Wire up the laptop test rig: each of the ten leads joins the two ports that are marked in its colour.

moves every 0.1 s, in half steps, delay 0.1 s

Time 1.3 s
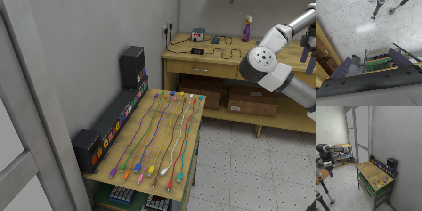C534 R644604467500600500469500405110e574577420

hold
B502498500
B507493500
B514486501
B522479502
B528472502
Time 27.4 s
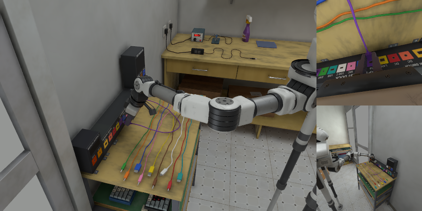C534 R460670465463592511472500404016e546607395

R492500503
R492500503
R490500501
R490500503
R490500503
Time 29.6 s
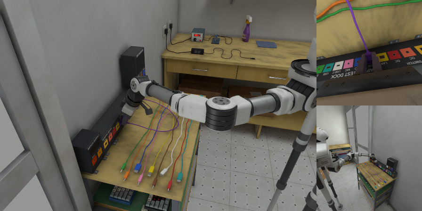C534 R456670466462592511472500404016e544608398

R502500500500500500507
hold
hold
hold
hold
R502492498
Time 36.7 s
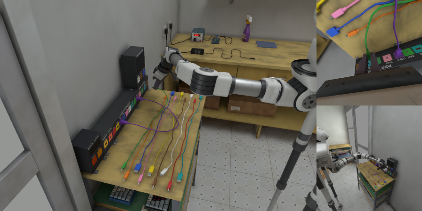C534 R490665534464592515462500408010e538602441

R461522508500484502500
R465512508
R479504508
R494498503500500500500
R500498500
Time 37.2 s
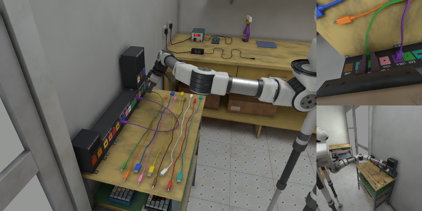C534 R483670536462592511472500404010e538605447

hold
hold
R496500500
R492500501
R492500503
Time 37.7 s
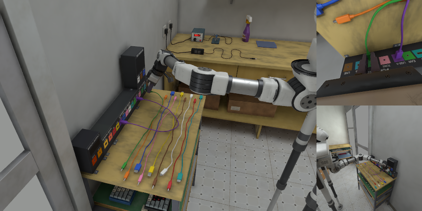C534 R482669536462592511472499404010e538605447

R492500503
R492500503
R490500501
R490500503
R490498503
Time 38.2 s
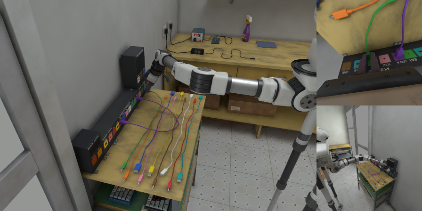C534 R480670537463592510472499404010e538606448

R490498503
R488498503
R492498503
hold
hold
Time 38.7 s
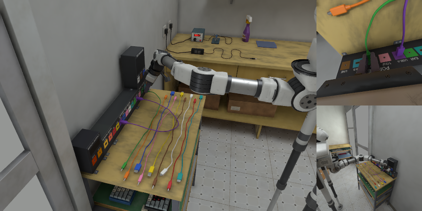C534 R478670537463592510472499404010e539607450

R490498503
R486498503
R482498502502498504500
R480496502503498506500
R478496500503498508500
R478494498
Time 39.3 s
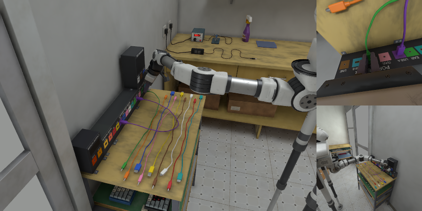C534 R477670538463592510472500404010e539607451

R478494498501498508500
R480494498
R490496499502500504500e500490496
R500498500500500500500
R502498498500500500500
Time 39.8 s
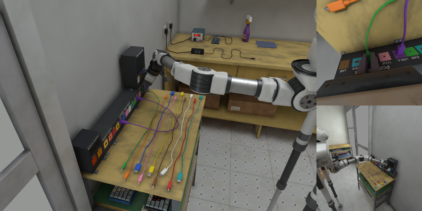C534 R477670538463592511472500404010e539607451

R502498498
hold
hold
R500498500500500500500
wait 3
R502500500500500500510
R502500500500500500507
hold
hold
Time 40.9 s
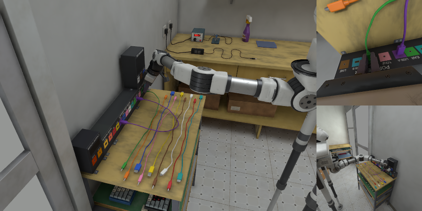C534 R477670538463592511472500404010e539606451

hold
hold
R500494498
R504480496
R507464489500498500504
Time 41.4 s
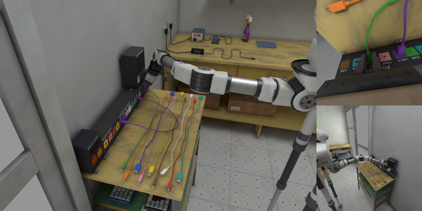C534 R477669538463592511472500404017e539605450

R507454467500494500500
R501456436500486500500e496466443
R492468405500476500500e498464423
R486484384500466500500e501470416
R483494376500456500500
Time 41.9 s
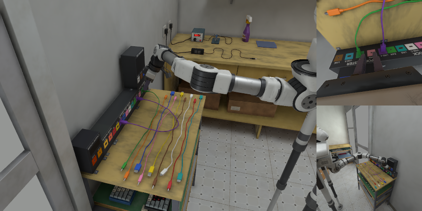C534 R477659522461592506485500401021e538597434

R483500378500452498500
R482502384500450498500e506488442
R483502388498450498500e509486449
R485500392498450500500e509490455
R487502394500450500500e509496455
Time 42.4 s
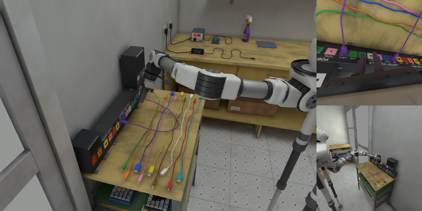C534 R473659490463592488529500404021e540594418

R487502394500450500500e508494461
R487502394500450500500e510494461
R487500392498450500500e510496465
R487500388498450498500e512498463
R486500384500450498500e512502461
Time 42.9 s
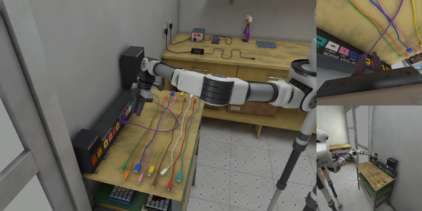C534 R470659465470592474566500425021e542593409

R484500380500452500500e514500459
R486502380500456500500e514500461
R484502380500462500500e516504459
R482506380500474500500e516508457
R484512386498484500500e516510459
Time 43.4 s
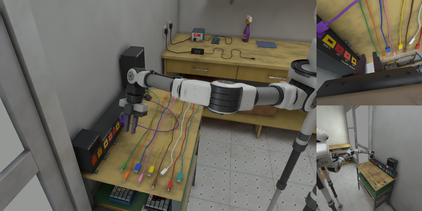C534 R466659433484592465591500458021e546594398

R484522404e514516465
R485532432e508518477
R490538465500500500500
R493530489
R496516500
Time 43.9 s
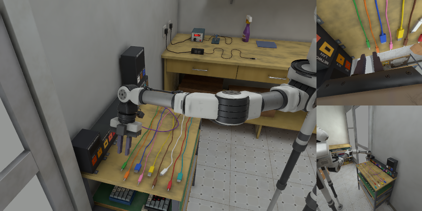C534 R462667411487592463594499465021e549599391

hold
R500500500
hold
R500504500
R500516498
R502530496
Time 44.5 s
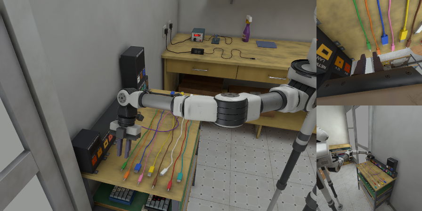C534 R462669411487592463594499465021e548600391

R502544496
R500550498
R500544498
R500532500e498508504
R500514500e498500504
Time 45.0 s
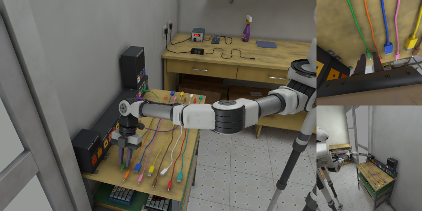C534 R462680410487592463594499465021e548606391

R500502500
R500502500500500500479
hold
hold
hold
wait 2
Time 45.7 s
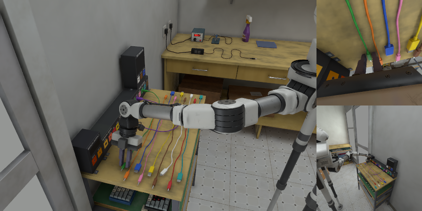C534 R462680410487592463594499465010e548606391

hold
hold
R502486502
R504468504
R509440509500502500500
R520426518500506500500
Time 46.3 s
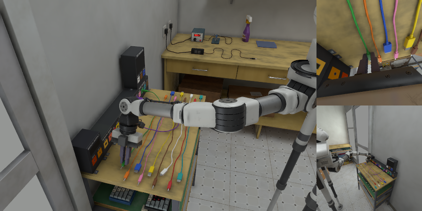C534 R463676411487592463594499465010e548604390

R545424535500516500500e527442473
R571436554500526500500e536438464
R588456565500534500500e538450462
R597478570500538498500e536466464
R599494573500544498500e531476469
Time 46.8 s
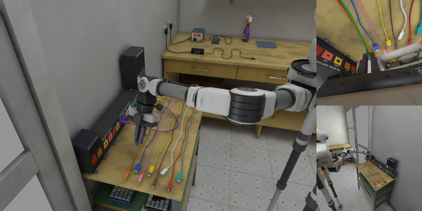C534 R482660425477592467582500443010e557589381

R599500575500546498500e529478473
R599502577500548498500e522482482
R596500580500550498500e515486488
R590502586500552498500e506490497
R581502593500552500500e493494511
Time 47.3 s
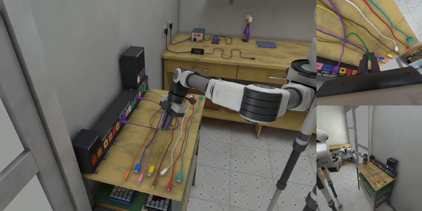C534 R507659446466592480549499413010e563584377

R565502605500552500500e477498528
R549500614500550498500e463504544
R514500620502550498500e456508560
R480500619502548500500
R446500609500544500500
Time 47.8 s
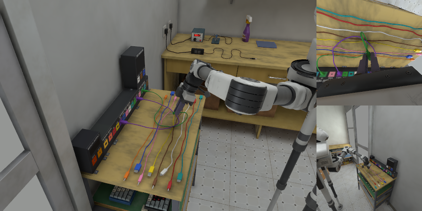C534 R515659475461592497505499400010e553586390

R424502597500540500500e457528566
R410502589502536500500e463526565
R407504585502532500500e465532567
R405514579500522502500e466536575
R406526571500512502500e470538579
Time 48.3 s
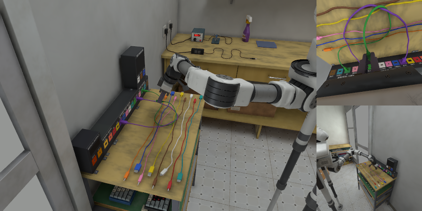C534 R493661499463592509474499403010e542594409

R416540550e477542566
R431548529e485542547
R446536515e491530533
R459516510e496516524
R476504503
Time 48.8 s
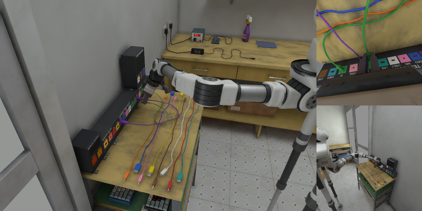C534 R476670508463592510472499404010e538602422

hold
hold
hold
hold
hold
hold
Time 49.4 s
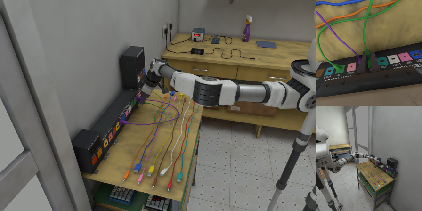C534 R475670508462592510472499404010e538603423

hold
hold
hold
R498500500
R496500500
R494500501502502500500
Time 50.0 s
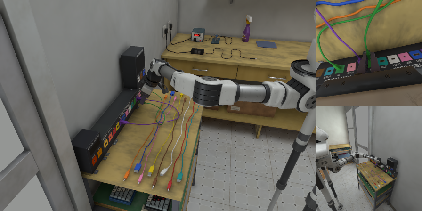C534 R474670508462592510472499404010e538603423

R492500503
R490500503500500500500
R490500503
R492500503
R492500503
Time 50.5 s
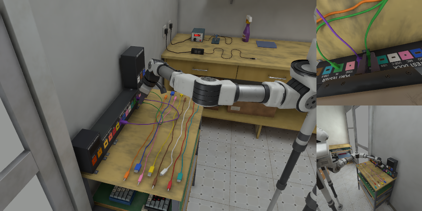C534 R472670509463592511472500404010e538603424

R490500503
R490500503
R488500503
R490500503
hold
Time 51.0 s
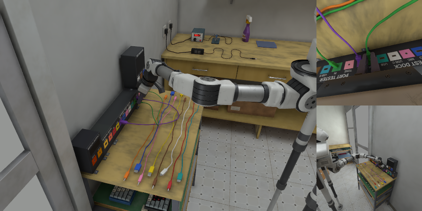C534 R470670509463592511472500404010e538604426

hold
R490500501
R486500503502500504500
R482498502
R480498502501500506500
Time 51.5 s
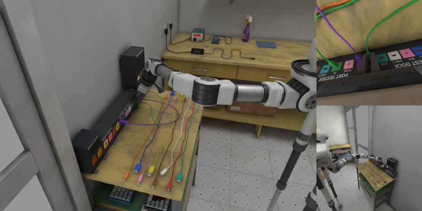C534 R470670509463592510472500404010e538605426

R478498500501500508500
R480496500503498508500
R478496500
R480496500
R490498499502500504500
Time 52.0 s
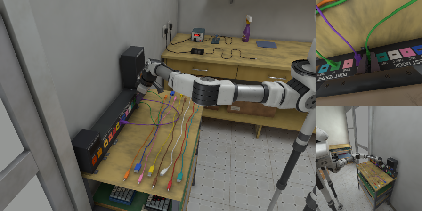C534 R469670510462592511472500404010e537605427

R500500500500500500500
R502500498e500492500
hold
hold
hold
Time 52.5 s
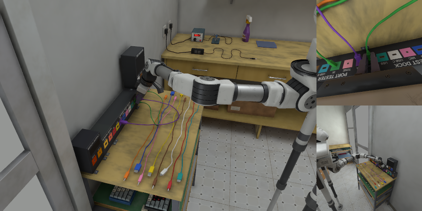C534 R469670510462592511472500404010e537604426

R502500498498500500510
R502500498498500500507
hold
hold
hold
hold
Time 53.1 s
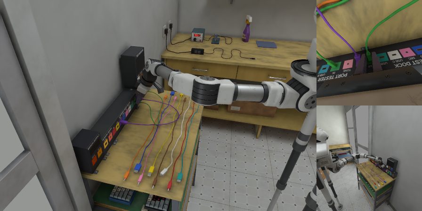C534 R469670509462592510472499404017e538604426

R502490500
R504476498
R508460481502496500505
R509454453502488500500
R502458420500476500500e514464441
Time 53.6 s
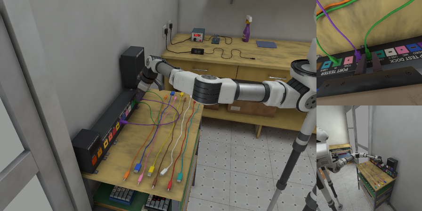C534 R471663505462592510476500403017e539600421

R497472393500462498500e517466435
R494488381500452498500e519474436
R494498385500448500500e518482446
R493500395500446500500e517486455
R494500401500446498500e514490465
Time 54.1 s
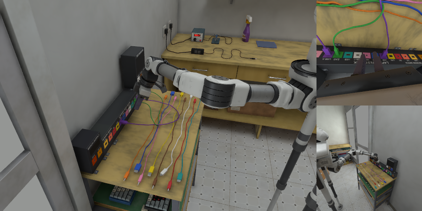C534 R470659479461592495513500401022e542594408

R494502403500448498500e513492467
R496502403498448500500e511494473
R496502405498446500500e510494477
R496502405500446500500e510496477
R496500405500448498500e510498477
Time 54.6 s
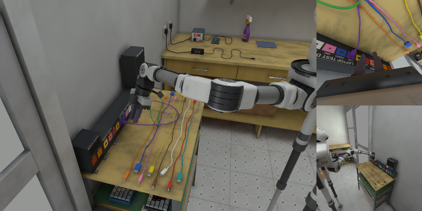C534 R468659453468592477558500419022e546592400

R498500401500448498500e510498477
R497502395498448500500e513500475
R498502387498448500500e513504473
R496502381500452500500e515506467
R495506375500458500500e516510465
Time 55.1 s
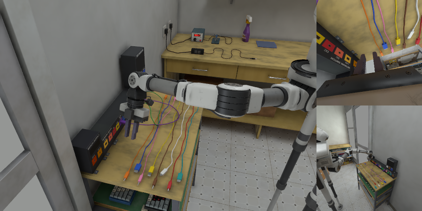C534 R468659422484592464591500459022e550593391

R492514381500472500500e513512467
R490524398500488500500e513516469
R491532431e510516477
R494538465
R495530491
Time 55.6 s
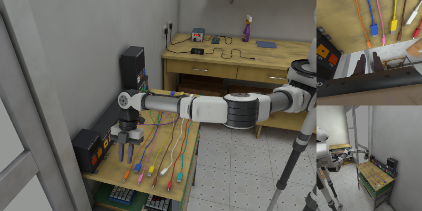C534 R466665400489592463596500471022e553596384

R496514500
hold
hold
hold
R502512500
R504526498
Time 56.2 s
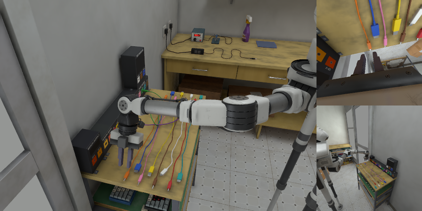C534 R465668399489592463596500471022e553598384

R504542496498498498500
R502550496
R502546498
R500536500
R500518502
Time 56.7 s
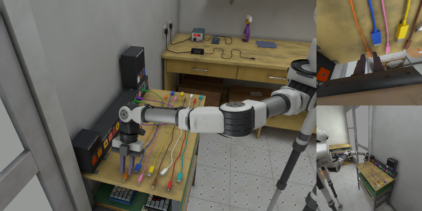C534 R466679398490592462596499472022e552605384

hold
hold
R500502500500500500478
hold
hold
hold
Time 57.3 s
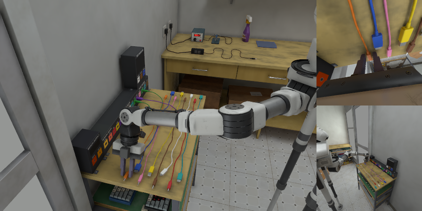C534 R466680399490592462596499472014e552605384

hold
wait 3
R502488500500502500500e502488498
R502474502500506500500e504478496
R500462504500518500500e511472489
R499460506500532500500e518472480
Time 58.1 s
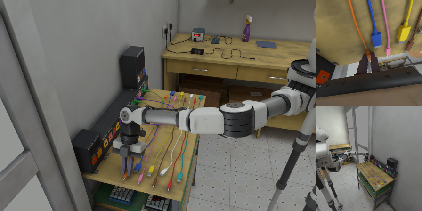C534 R466677399488592462595499468011e553601383

R497460508500542500500e523470476
R497460510500546500500
R495462510500548500500
R495464510500550500500
R493466513502552500500
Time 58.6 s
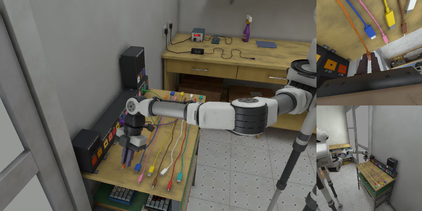C534 R466668401476592469578499437011e558596378

R490470515502552500500e520488480
R488476519500550500500
R483480524500550500500
R479492524500550500500
R475500526500550500500e498518498
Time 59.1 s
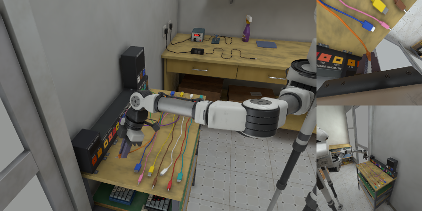C534 R462660406464592486536499407011e562595373

R475510526500550500500e494520501
R473516523500550502500e492524503
R474526519500550502500
R474532515500550500500
R470534515500542500500
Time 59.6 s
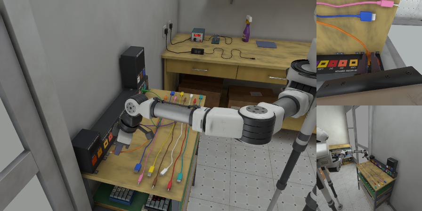C534 R456663412461592502495500400011e561601373

R464532516500530500500
R462522514500516500500
R467512511
R479504506
R494498501500500502500
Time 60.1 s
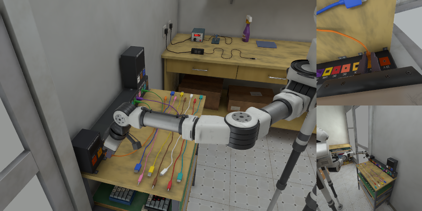C534 R446670416463592511472501404011e553610381

R500498500
hold
hold
R498500500
R494498501
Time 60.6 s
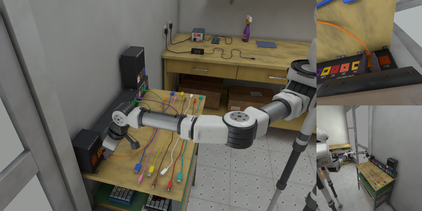C534 R446670416463592511472500404011e554610381

R492496503
R492498503
R492500501
R492500503
R490500503
